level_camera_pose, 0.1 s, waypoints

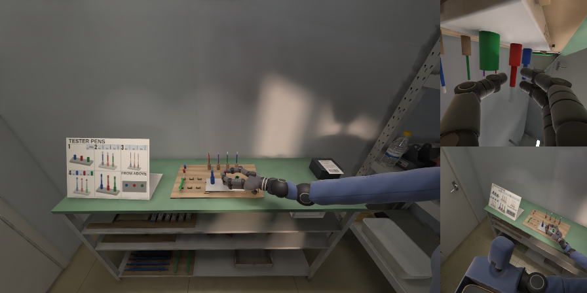R 33 550 609, -86 14 49, -49 3 -87, 25, tips 0 -24 177, 15 23 178, -15 23 179. Head -13 32. Camera 1501, 0 53 85, 100 0 0
R508638402414514549451503413025t500500500i500500500m500500500 E500500

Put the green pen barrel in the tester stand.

R512630400414513549451503413016t500504499i500497499m500496499 E503499
